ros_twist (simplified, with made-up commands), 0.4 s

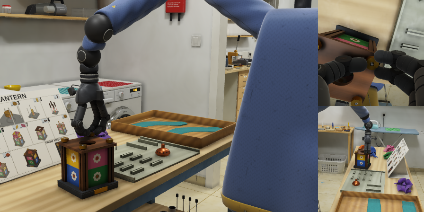R 695 79 158, 0 0 -100, 12 -99 0, 11, tips 0 -18 158, 15 14 160, -15 17 161. Camera -242 975 506, 58 -79 -19, -80 -59 2

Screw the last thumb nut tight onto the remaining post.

twist: {linear: {x: 0.001, y: -0.001, z: -0.001}, angular: {x: 0.00, y: -0.01, z: -1.89}}
gripper: {position: 0.000}
thumb: {thumb_x: 0.000, thumb_y: 0.000, thumb_z: 0.000}
index: {index_x: 0.000, index_y: 0.000, index_z: 0.000}
middle: {middle_x: 0.000, middle_y: 0.000, middle_z: 0.000}
